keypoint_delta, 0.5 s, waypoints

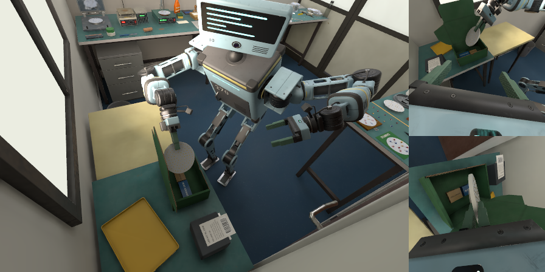R -58 648 492, 28 68 -68, 27 -73 -63, 7. L 310 542 494, -87 49 -2, 13 28 95, 110. Base. Camera 828, 7 75 65, 100 -9 0

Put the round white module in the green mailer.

R529549430501491491497501501 L500500500 B500500500
